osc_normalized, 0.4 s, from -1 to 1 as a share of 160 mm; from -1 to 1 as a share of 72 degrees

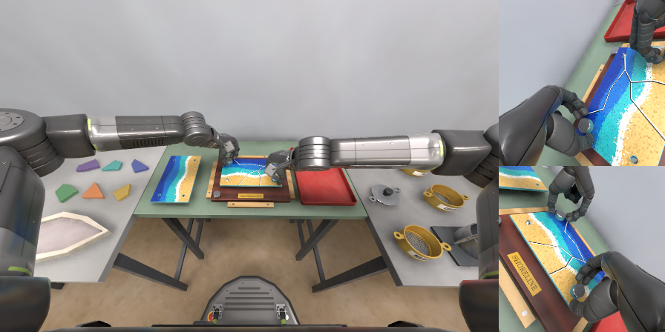R 448 -91 70, -1 0 -100, 91 41 -1, 32, tips 14 23 125, 24 70 125, 7 70 126, -10 40 65, -21 39 59. L 534 77 70, 0 1 -100, -83 55 1, 32, tips 15 -23 125, 23 -70 125, 6 -70 126, -10 -40 66, -22 -40 58. Base. Head 0 46. Camera 90 -1 529, 67 0 -75, 0 -100 0

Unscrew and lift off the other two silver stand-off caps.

[0.004, 0.002, -0.003, -0.004, 0.001, -0.397, 0.34, 0.000, 0.000, 0.000, 0.000, 0.000, 0.000, 0.000, 0.000, 0.000, 0.000, 0.000, 0.000, 0.000, 0.000, 0.000, 0.006, -0.004, -0.001, -0.002, 0.002, -0.394, 0.33, 0.000, 0.000, 0.000, 0.000, 0.000, 0.000, 0.000, 0.000, 0.000, 0.000, 0.000, 0.000, 0.005, 0.006, 0.005, 0.000, 0.000, 0.000, 0.000, 0.000]
